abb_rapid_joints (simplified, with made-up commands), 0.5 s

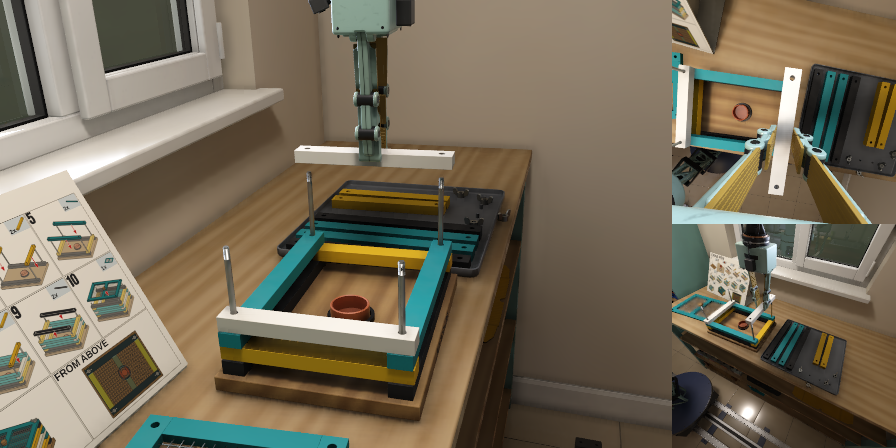R joints 19 35 109 0 36 -50, 717 -231 244, 1 -1 -100, 53 -85 1, 29. Torso joints 252. Base. Camera 31 433 492, 71 -60 -37, -66 -75 -5
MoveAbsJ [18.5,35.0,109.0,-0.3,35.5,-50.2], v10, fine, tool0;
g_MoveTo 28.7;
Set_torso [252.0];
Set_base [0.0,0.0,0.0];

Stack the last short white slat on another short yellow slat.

MoveAbsJ [18.6,35.9,108.9,0.1,35.0,-50.6], v30, fine, tool0;
g_MoveTo 12.0;
